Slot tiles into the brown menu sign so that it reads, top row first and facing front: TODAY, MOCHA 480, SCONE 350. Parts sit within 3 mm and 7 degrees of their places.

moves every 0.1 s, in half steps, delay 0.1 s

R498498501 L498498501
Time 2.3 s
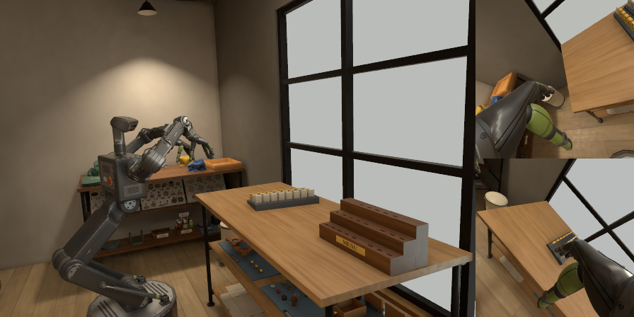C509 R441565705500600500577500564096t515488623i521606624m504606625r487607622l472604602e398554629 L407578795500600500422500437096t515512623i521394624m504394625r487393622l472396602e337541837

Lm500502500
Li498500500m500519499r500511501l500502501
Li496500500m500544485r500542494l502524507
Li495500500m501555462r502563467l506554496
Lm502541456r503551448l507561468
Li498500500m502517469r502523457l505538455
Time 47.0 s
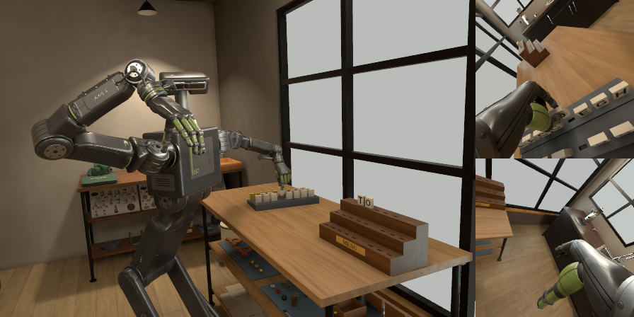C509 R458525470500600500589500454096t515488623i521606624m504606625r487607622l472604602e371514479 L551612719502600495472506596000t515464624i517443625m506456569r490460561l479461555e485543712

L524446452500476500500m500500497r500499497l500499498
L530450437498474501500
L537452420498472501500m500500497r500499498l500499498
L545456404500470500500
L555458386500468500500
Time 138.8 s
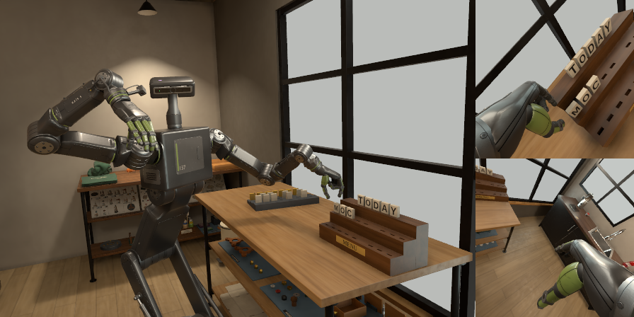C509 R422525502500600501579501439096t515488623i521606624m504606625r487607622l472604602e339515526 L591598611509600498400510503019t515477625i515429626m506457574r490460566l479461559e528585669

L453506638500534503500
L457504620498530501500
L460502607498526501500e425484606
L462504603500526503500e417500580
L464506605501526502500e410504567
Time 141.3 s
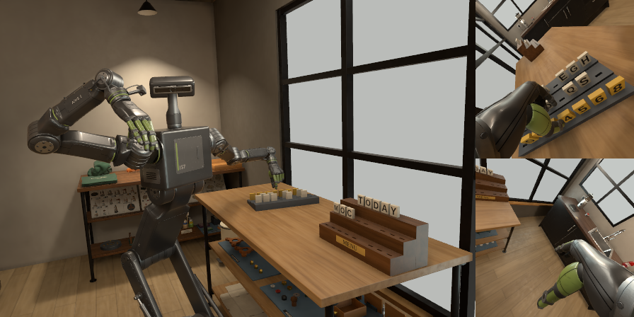C509 R422525503500600500579500439096t515488623i521606624m504606625r487607622l472604602e339515526 L543620750502600492477508597019t515477625i515429626m506457574r490460566l479461559e484569733

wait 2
L502498496
L502498493
hold
L502498496
hold
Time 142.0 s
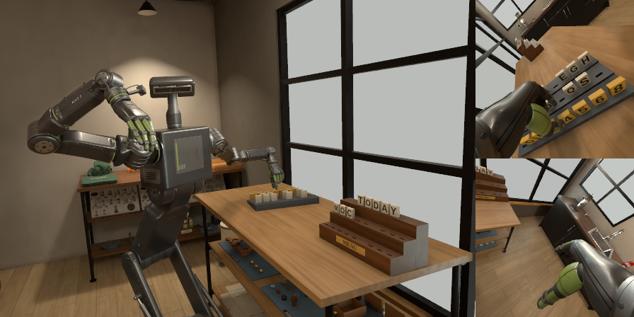C509 R422525503500600500579500439096t515488623i521606624m504606625r487607622l472604602e339515526 L543620750502600492477508597019t515477625i515429626m506457574r490460566l479461559e484569733

hold
L499512498t500495500i500504500
L496528498503498500500t500494500i500506500
L496532498t500494500i500506500
L499526498t500495500i500506500
L502516499t500495500i501506500
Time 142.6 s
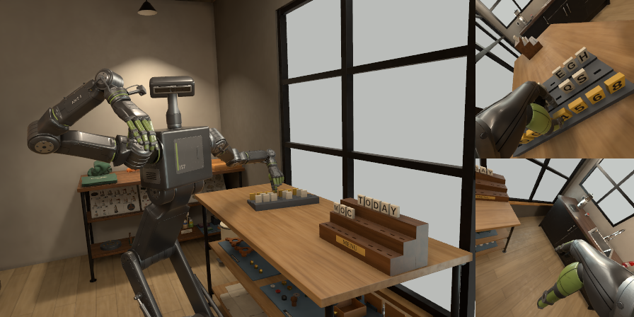C509 R422525503500600500579500439096t515488623i521606624m504606625r487607622l472604602e339515526 L543625750502600493476507597011t515472625i515434626m506457574r490460566l479461559e484571732

Lt500495500i501506500
L500500497t500495500i501506500
Lt500495500i501506500
Lt500498499i500503499
Lt501493497i501507497m500500499r500500499l500500499
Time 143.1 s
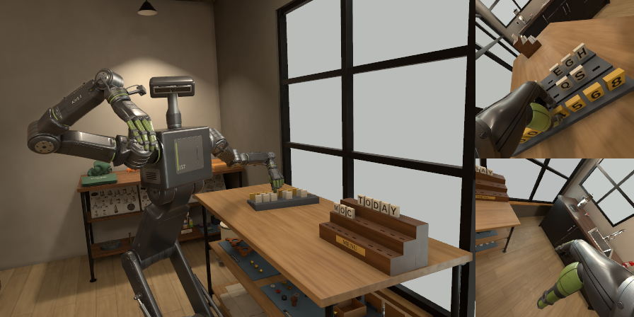C509 R422525503500600500579500439096t515488623i521606624m504606625r487607622l472604602e339515526 L543627750502600494476507597002t515466625i516442626m506457574r490460566l479461559e484572731

Lt502487495i502512495m500500497r500500497l500500497
Lt501485495i502514495l501500497
L502496499m500500497r500500497
L502480499m500500497r500500497l501499497
L502462496m500500497
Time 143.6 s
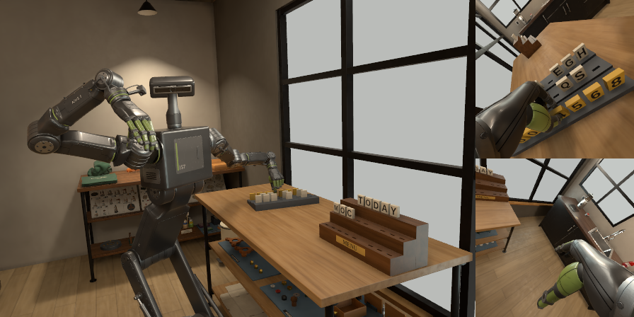C509 R422525503500600500579500439096t515488623i521606624m504606625r487607622l472604602e339515526 L543627750502600494476507597000t515465624i516443625m506457571r490460563l479461557e485571731

L502442489500498500500m500500497r500500497l500500498
L504430479500492500500t502486495m500500497r500499497l500500498
L508438457500488500500
L511452432500488500500m500500497r500499498l500499498e461516502
L518460407498486501500
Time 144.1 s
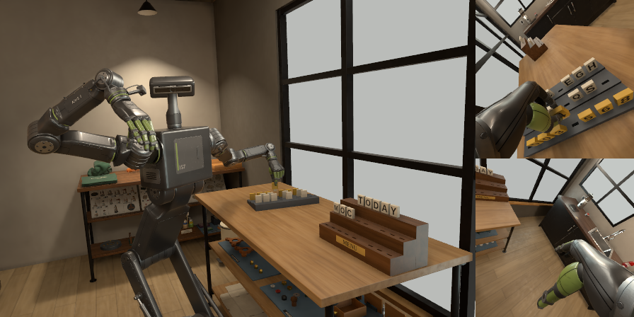C509 R422525503500600500579500439096t515488623i521606624m504606625r487607622l472604602e339515526 L544613745503600494471507595000t515465624i516443626m507456566r490460558l479460553e478571733

L523462390498484501500
L524466382500482500500m500499498r499499499l500499499
L523468380500482500500
L523470380497482500500
L524472379497480500500r500499499
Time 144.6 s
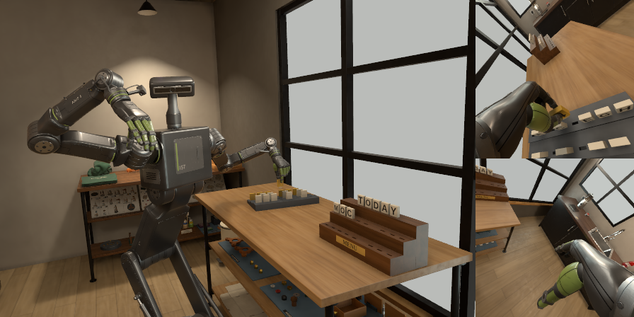C509 R422525503500600500579500439096t515488623i521606624m504606625r487607622l472604602e339515526 L549603716503600495457505590000t515465624i516443626m507455563r490459557l478459551e472578731

L524476379500480500500
L524478379500480500500
L526480381497480500500
L526482381497482500500e547484500
L524486382500482500500
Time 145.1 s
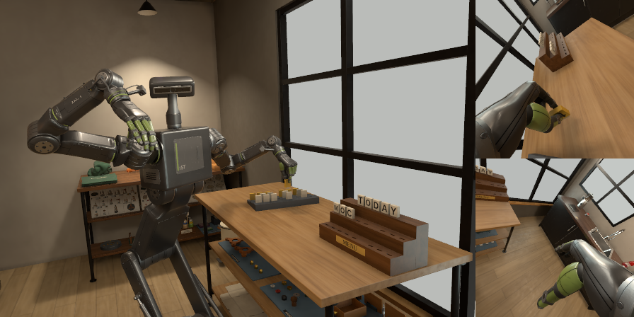C509 R422525503500600500579500439096t515488623i521606624m504606625r487607622l472604602e339515526 L555596683503600495441506580000t515464624i516443626m507455563r490458556l478459551e478579729

L524488382500482500500
L524490382499484498500
L525492386499486498500
L523494400500486497500
L519498418500488497500
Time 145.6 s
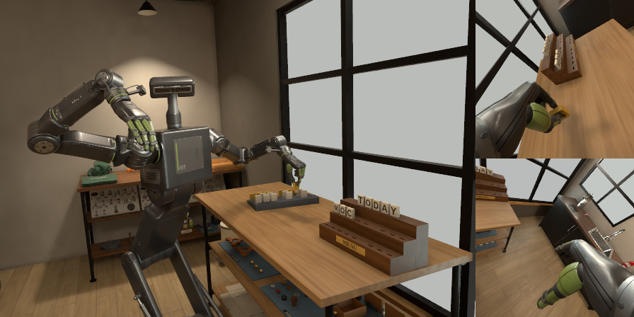C509 R422525503500600500579500439096t515488623i521606624m504606625r487607622l472604602e339515526 L561593651504600495429506570000t515464624i516443626m507455563r490458556l478459551e498568727

L513500448
L510502473500496500500
hold
hold
L503498500499500498500
